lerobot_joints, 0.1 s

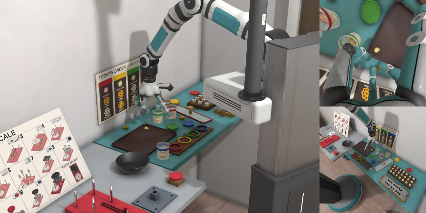R joints -14 64 79 0 37 -74, 655 150 94, 0 0 -100, 3 100 0, 23, tips 0 -20 132, 112 -37 130, 12 16 132, -11 16 132, -112 -36 130. Torso joints 835. Base. Camera -1065 1154 971, 78 -48 -40, -53 -85 -1
{"j1.pos": -14.1, "j2.pos": 63.6, "j3.pos": 79.1, "j4.pos": -0.1, "j5.pos": 37.0, "j6.pos": -73.9, "grip.pos": 15, "thumb_x.pos": 0.0, "thumb_y.pos": -19.6, "thumb_z.pos": 132.1, "index_x.pos": 112.1, "index_y.pos": -36.8, "index_z.pos": 129.7, "middle_x.pos": 11.8, "middle_y.pos": 16.0, "middle_z.pos": 132.1, "ring_x.pos": -11.5, "ring_y.pos": 15.7, "ring_z.pos": 132.3, "little_x.pos": -112.0, "little_y.pos": -36.4, "little_z.pos": 130.0, "t1.pos": 835.0, "forward.pos": 0.0, "left.pos": 0.0, "turn_left.pos": 0.0}

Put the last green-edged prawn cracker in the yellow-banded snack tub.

{"j1.pos": -15.8, "j2.pos": 65.6, "j3.pos": 77.5, "j4.pos": 0.2, "j5.pos": 36.8, "j6.pos": -75.6, "grip.pos": 15, "thumb_x.pos": 0.0, "thumb_y.pos": -19.6, "thumb_z.pos": 133.1, "index_x.pos": 113.5, "index_y.pos": -36.9, "index_z.pos": 129.3, "middle_x.pos": 11.8, "middle_y.pos": 16.0, "middle_z.pos": 133.0, "ring_x.pos": -11.5, "ring_y.pos": 15.7, "ring_z.pos": 133.2, "little_x.pos": -112.6, "little_y.pos": -36.5, "little_z.pos": 128.5, "t1.pos": 835.0, "forward.pos": 0.0, "left.pos": 0.0, "turn_left.pos": 0.0}
